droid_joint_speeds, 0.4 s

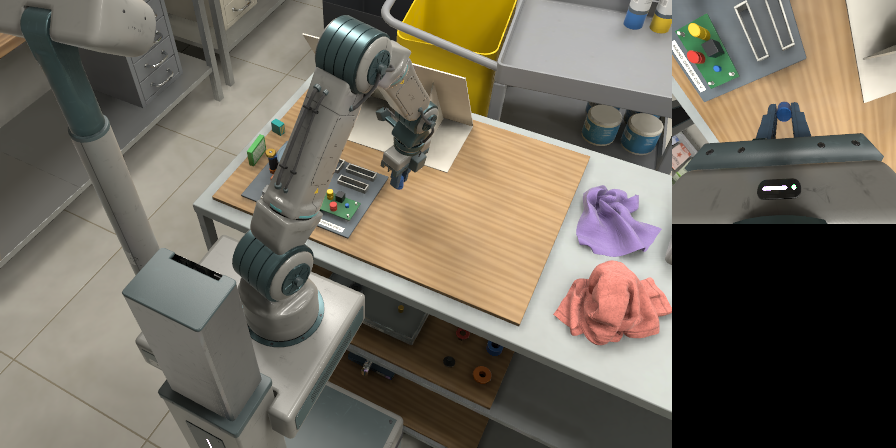R joints 16 29 6 118 11 33 -93, 500 -49 96, 4 15 -99, 96 -29 0, 19. Torso joints 524. Base. Camera -467 -446 1180, 55 33 -77, 48 -88 -3

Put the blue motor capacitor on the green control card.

[-0.16, -0.28, 0.20, 0.47, -0.04, -0.16, -0.06, 0.91, 0.000, 0.000, 0.000, 0.000]
